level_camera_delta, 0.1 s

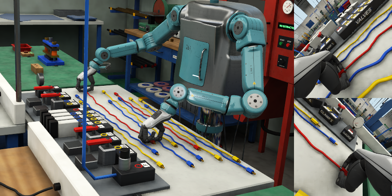R -289 637 2244, 4 100 2, -91 4 -41, 4, tips 17 32 107, 18 59 107, 6 44 74. L 53 638 1581, 3 100 2, 88 -4 47, 4, tips 17 -33 106, 18 -60 106, 6 -44 73. Base. Camera 633, 2 28 96, 100 -6 0

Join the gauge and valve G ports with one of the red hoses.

R502505501501500499498t500502498i500499499m500500497 L502504501500500499497t500497499i500503500m500500497 B500500500
